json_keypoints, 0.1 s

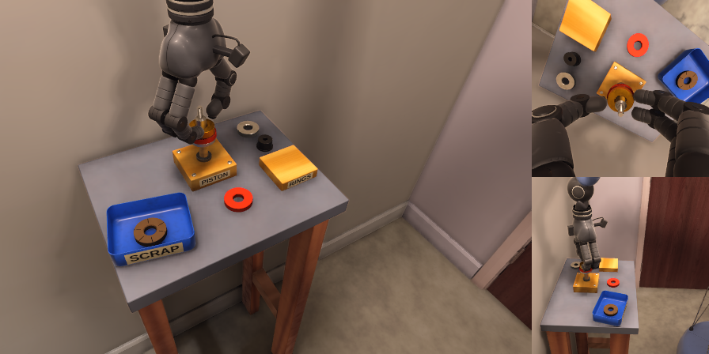R 837 -19 102, -1 -1 -100, -22 98 0, 38, tips 0 -32 159, 15 29 160, -15 29 160. Camera 428 280 476, 47 -54 -70, -72 -69 5
{"arm": {"points": [837.7, -18.3, 222.4, 843.5, -47.3, 102.6, 830.6, 9.2, 102.3], "thumb": [0.0, -31.8, 158.5], "index": [15.2, 28.6, 160.3], "middle": [-15.2, 28.8, 160.2]}}

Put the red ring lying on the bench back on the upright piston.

{"arm": {"points": [837.8, -18.4, 245.0, 844.9, -52.5, 125.2, 829.7, 14.2, 124.9], "thumb": [0.0, -36.7, 158.6], "index": [15.2, 34.2, 160.2], "middle": [-15.2, 34.4, 160.2]}}
